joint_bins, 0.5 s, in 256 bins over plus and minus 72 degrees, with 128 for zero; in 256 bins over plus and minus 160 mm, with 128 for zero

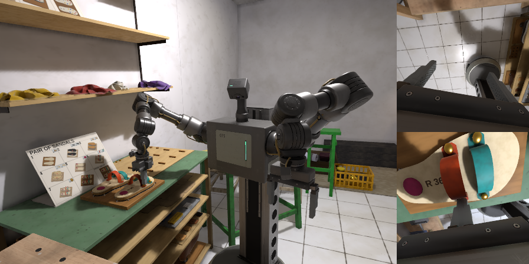R joints -49 142 48 119 -63 20 55, 465 -306 66, 1 0 -100, -95 -32 -1, 0. L joints -25 137 29 105 -72 39 134, 455 440 191, 0 0 -100, 0 -100 0, 110. Torso joints 613. Base. Camera 1094 710 568, -70 -68 -22, -69 72 -5

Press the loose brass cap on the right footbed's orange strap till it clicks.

128 128 127 128 128 128 127 0 128 129 128 127 128 128 128 255 127 128 128 128
